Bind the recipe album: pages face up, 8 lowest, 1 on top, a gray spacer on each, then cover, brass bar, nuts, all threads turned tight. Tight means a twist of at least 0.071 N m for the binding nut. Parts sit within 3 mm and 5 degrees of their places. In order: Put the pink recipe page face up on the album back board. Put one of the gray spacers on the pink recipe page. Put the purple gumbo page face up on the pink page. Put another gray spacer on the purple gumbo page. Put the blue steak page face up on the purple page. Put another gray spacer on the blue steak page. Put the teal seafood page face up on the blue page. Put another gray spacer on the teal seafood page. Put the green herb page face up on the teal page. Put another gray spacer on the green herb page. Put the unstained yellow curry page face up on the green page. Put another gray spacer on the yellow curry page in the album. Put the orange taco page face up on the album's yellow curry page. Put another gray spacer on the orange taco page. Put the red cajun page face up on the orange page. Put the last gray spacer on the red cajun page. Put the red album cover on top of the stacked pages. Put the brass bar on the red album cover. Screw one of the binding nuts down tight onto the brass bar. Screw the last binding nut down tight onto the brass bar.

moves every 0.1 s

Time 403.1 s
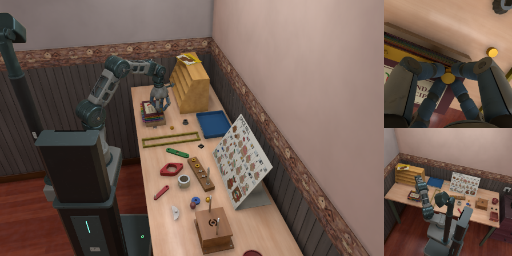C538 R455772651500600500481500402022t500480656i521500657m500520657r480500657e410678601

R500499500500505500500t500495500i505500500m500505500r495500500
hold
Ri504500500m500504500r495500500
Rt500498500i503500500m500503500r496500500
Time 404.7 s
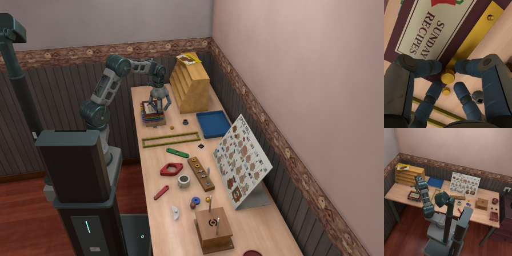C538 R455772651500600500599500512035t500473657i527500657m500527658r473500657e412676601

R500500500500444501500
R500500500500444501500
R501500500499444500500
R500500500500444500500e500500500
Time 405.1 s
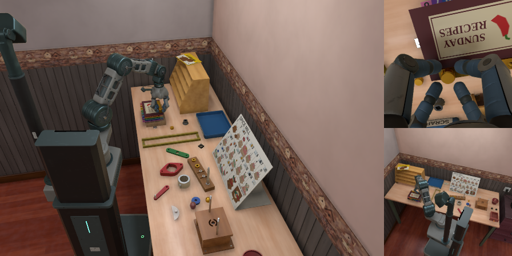C538 R455772651500600500559500581035t500473657i527500657m500527658r473500657e414675601

R500500500500445500500
R499500500500445500500
R500500500500444500500
R500500500499444500500
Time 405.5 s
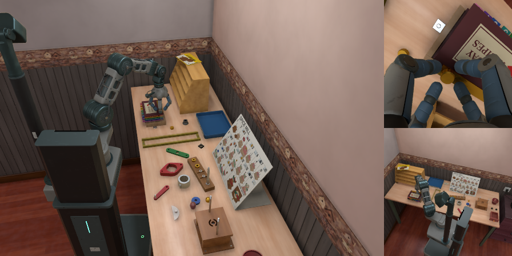C538 R455772651500600500482500598035t500473657i527500657m500527658r473500657e414674600

R500499500499444499500
R500500500500444500500
R500500500500444500500
R501500500500444500500
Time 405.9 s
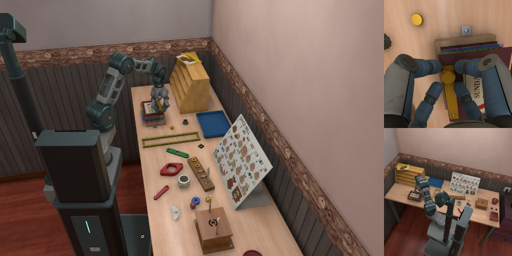C538 R455772651500600500416500554035t500473657i527500657m500527658r473500657e416673600

R500500500500444500500
R500500500500444500500
R500500500500444500500
R499500500500444500500
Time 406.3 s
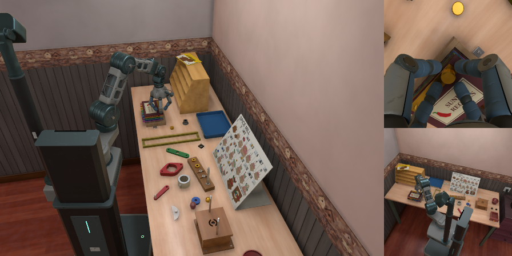C538 R455772651500600500403500475035t500473657i527500657m500527658r473500657e418671599

R500499500500451500500t500505500i495500500m500495500r509500500
R500500500500462500500
R500500500500475500500t500505500m500495500r504500500
Rt500505500i495500500m500495500r503500500
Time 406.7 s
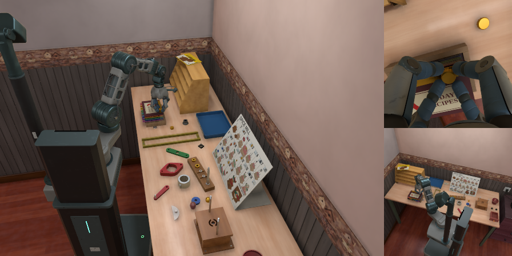C538 R455772651500600500427500432025t500478657i523500657m500522658r480500657e420671599

Rt500504500i495500500m500495500
R500500500500500500500t500501500i499500500m500499500r501500500
Rt500503499i496500498m500495498r505500498
R500500500t500506497i491500495m500490495r510500495
R500500500500502500500i490500495r510500495
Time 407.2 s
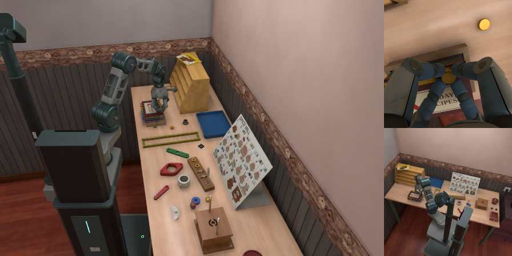C538 R455772651500600500427500432019t500481657i520500657m500519657r482500657e420671599

R500500500500508500500t500506497
R500500500500517500500t500505497
R500500500500532500500e494503502
R500500500500545500500
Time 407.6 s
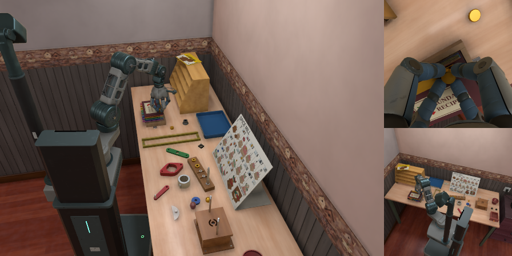C538 R455772651500600500408500461019t500481656i520500657m500519657r482500656e419671599

R500500500500551500500
R500500500500552500500
R500500500500553500500
R500500500500553500500
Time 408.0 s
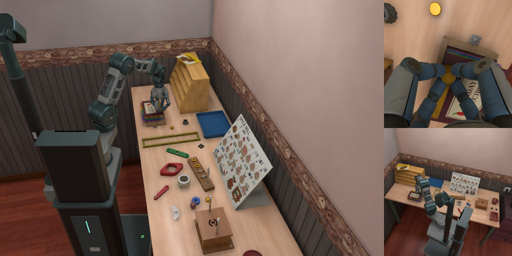C538 R455772651500600500406500535019t500481656i520500657m500519657r482500656e417672600

R500500500500552500500
R500500500500552500500
R499500500500552500500
R499500500500552500500
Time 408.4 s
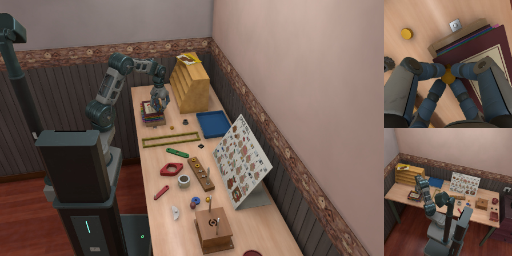C538 R455772651500600500457500590019t500481656i520500657m500519657r482500656e416673600

R500499500500552500500
R500499500500552500500
R500500500500553500500
R499500500500553500500
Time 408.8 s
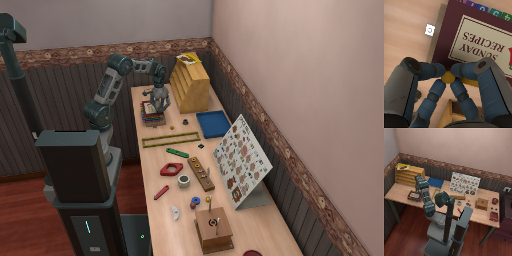C538 R455772651500600500532500595019t500481656i520500657m500519657r482500656e414674601

R499500500501552500500
R500500500501552500500
R500499500500552500500e495505501
R500499501500552500500
